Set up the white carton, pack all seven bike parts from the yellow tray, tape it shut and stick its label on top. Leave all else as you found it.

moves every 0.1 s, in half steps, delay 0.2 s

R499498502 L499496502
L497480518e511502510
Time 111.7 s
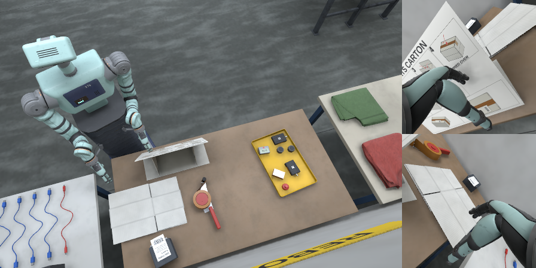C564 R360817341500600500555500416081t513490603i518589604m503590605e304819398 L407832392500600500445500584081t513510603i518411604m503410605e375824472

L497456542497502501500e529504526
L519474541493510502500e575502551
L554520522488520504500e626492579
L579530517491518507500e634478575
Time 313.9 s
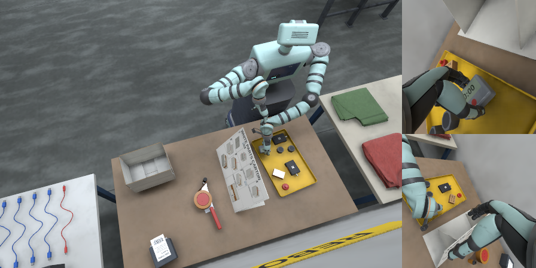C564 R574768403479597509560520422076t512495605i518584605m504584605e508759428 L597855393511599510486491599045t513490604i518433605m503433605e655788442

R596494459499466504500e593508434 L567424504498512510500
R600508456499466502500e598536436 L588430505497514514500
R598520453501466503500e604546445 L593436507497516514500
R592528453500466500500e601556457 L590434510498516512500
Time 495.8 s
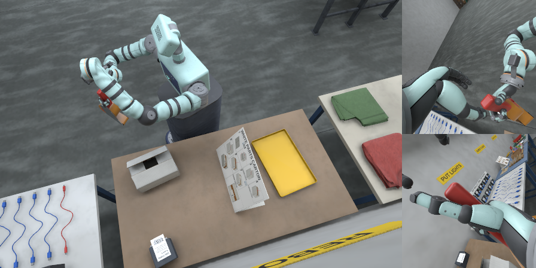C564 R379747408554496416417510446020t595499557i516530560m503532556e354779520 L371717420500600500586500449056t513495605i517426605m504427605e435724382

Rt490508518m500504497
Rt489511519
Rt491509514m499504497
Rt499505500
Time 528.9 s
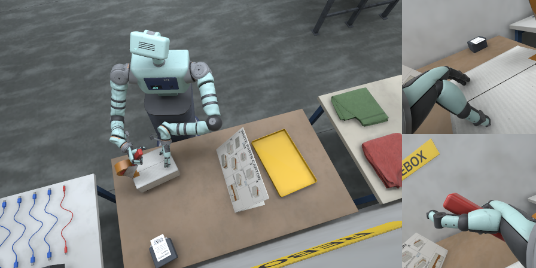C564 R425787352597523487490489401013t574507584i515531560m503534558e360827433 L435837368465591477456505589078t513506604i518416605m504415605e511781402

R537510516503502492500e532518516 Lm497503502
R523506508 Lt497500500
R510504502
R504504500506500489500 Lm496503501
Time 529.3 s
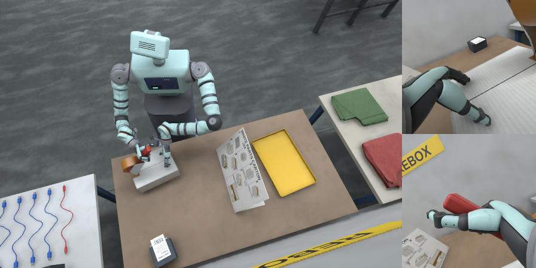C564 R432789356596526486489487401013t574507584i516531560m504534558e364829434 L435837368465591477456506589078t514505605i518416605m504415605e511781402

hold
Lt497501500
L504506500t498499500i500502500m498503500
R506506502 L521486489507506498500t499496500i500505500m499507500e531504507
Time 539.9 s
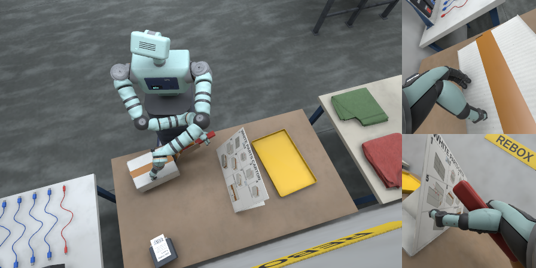C564 R503836392540582460534446423011t573511585i517533558m504535559e407798412 L429834349514596525561472574061t513497604i519422605m503425605e494769398

R468478484494500515500e480484484 Li498501501
R475484487t499501501e488488487 Li498502500
Re496492494 Li498503500
Rt499501501 Li498504500
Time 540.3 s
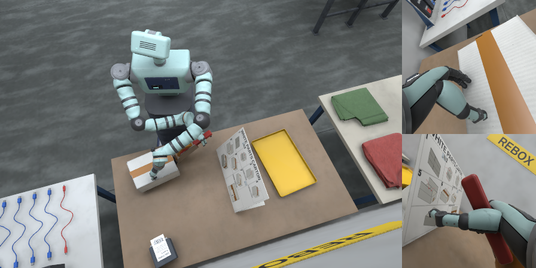C564 R498833390535584458537447424011t573510585i518533558m505534563e402795408 L429834349514596525561472574063t513497604i518421605m503423605e494769398

Li499504500
Li500501500
R499492497497502508500 Li501500500
R506486500497506508500
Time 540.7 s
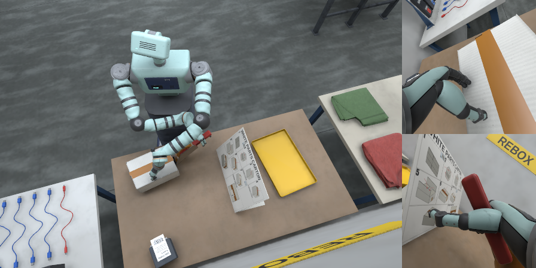C564 R498833390535584458537447424011t574510585i518533558m505534563e402795408 L429834349514596525561472574060t513497604i517425605m504423605e494769398

R504480501497506508500
R496478499497506508500 Lm500490502
R487482495 Li500499500
R481490493
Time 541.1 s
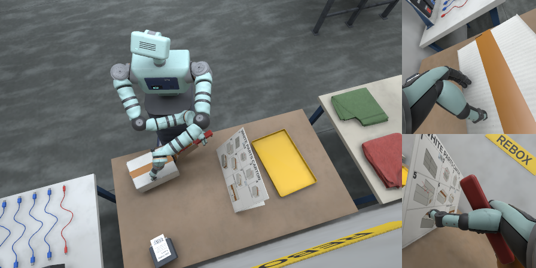C564 R499830390533584457534447422011t573510585i518533558m505534562e404795410 L429834349514596525561472574060t513497604i518425605m504424605e494769398

R482506491e493496495
R485520490e498498499 Lm499490502
R488522493e500502500 Lm499491502
R489512494e501500498
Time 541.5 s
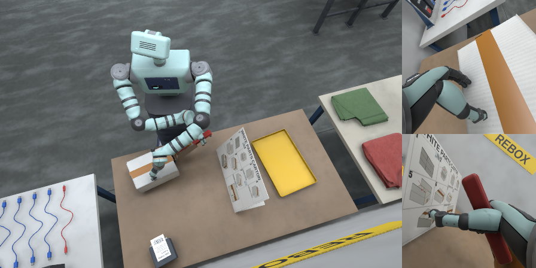C564 R497831389533584457533447422011t574510584i518533558m505534563e402796409 L429834349514596525561472574061t513497604i518424605m504423605e494769398

R489484494e500490494
R489458494e497480490
R491448495e500476489
R496448499e508474490
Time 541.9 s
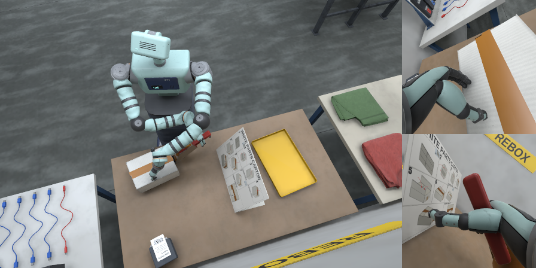C564 R497829389533584457533447422011t574510584i518533558m505533564e402795409 L428834349514596525561472574061t513497604i518424605m504424605e494769398

R524462511498502506500e537466499
R550480521499504502500e566458512
R551486523502504494500e559462513 Lm500490502
R541486522507504486500e539472510
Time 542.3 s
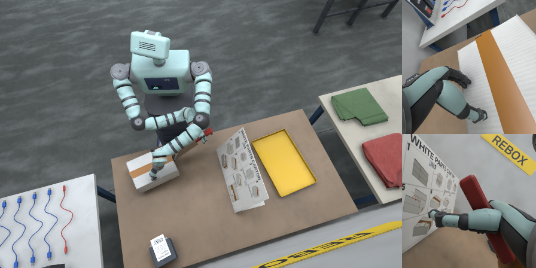C564 R502822391534584457531447421012t573509585i517533557m504534560e408789409 L428834349515596525561472574060t513497604i518424605m503425605e494769398

R532484516512502479500t500503500e526480505
R530482516513502475500e519492507
R530484516514504473500e517506513
R529486515513502475500e514510514
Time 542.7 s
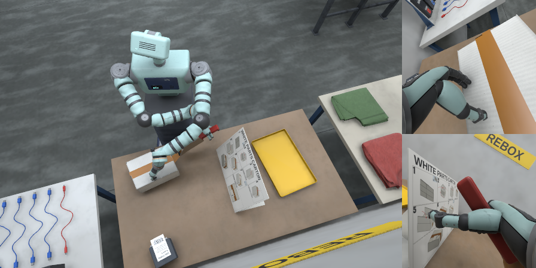C564 R511819395547580463520450416012t573509585i517533557m504534560e415785411 L428834349514596525561472574060t513497604i518424605m503425605e494769398

R516490508507500488500e508504507
R503494503503500499500e504500501
Re501498498
Lm500490501
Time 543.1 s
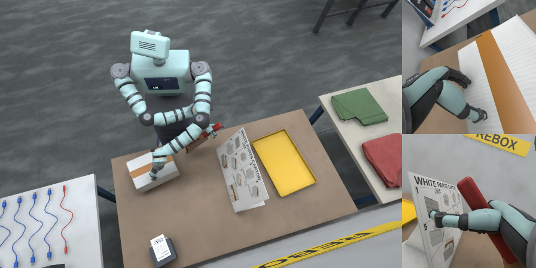C564 R516818398557576468512453412011t573510585i517533557m504534560e417787413 L428834349514596525561472574060t513497604i518424605m503424605e494769398

R496496499499500504500
hold
L508492507505502498500t500497500i500501500m500498501
L518450509505504498500t500492500i500505500m500502500
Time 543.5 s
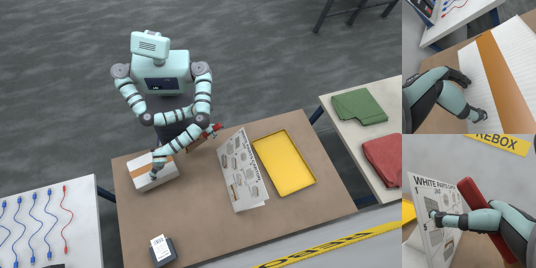C564 R516818398557576467512453412011t573510585i517533557m504534560e417787413 L428834349514596525561472574060t513497604i518424605m503424605e494769398

L538424514505512498500t501485500i500510500m500508499
R498494506 L565430526503524499500t501478498i500514500m500511499
L584440533503530499500t500505500i500497500m500501500
L592446534503532499500
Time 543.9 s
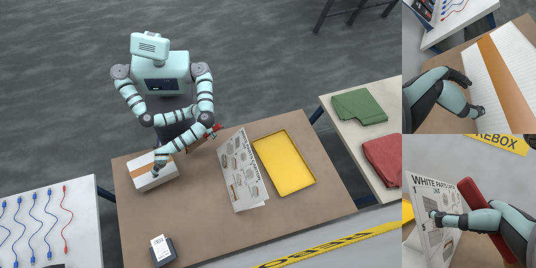C564 R516818397557576468512453412011t573510585i517533557m504534560e417787413 L437823352518595525568470567040t513484604i518434605m504429605e505762398

L591448532501532498500
L589450531501532498500
L589450531503532499500
L591450532503532499500
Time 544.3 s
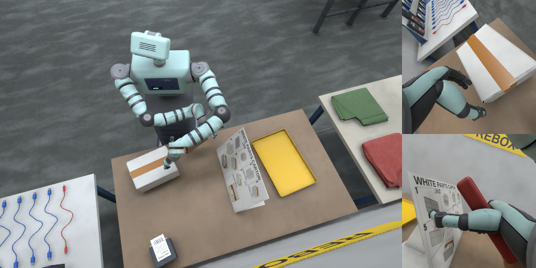C564 R516818397556576468512453412011t573510585i517533557m504534560e417787413 L457812359524595519582470549055t513494605i518427605m503427605e525758404

L571460526503524499500
L533478514503512499500
hold
R495496502499500504500
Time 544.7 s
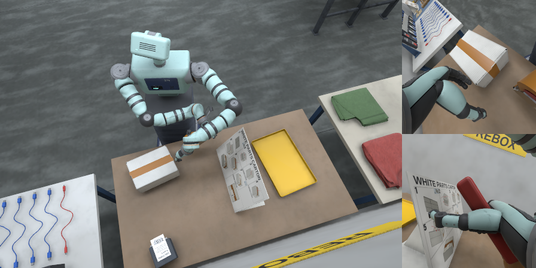C564 R516818398556576468512453412011t573510585i517533557m504534560e417787413 L472805363527595516589469534056t513495605i518426605m503427605e536755410

hold
hold
hold
L500496506
